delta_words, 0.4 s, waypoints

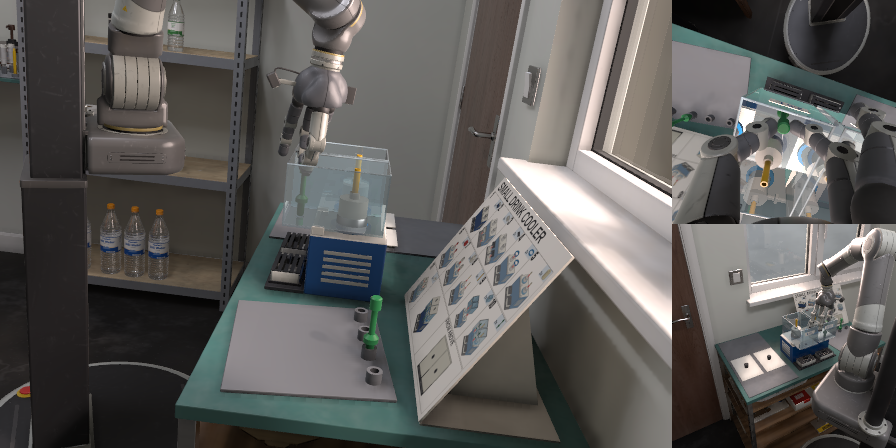R -29 259 1176, -11 99 -2, -21 0 98, 14, tips 0 -20 176, 30 95 175, 0 17 178, -30 96 176. Base. Camera 507, 3 31 95, 99 -11 0

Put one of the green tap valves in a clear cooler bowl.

R down 6 tipaway 0 close 13t500506498i500500500m500492497r500500500 B500500499
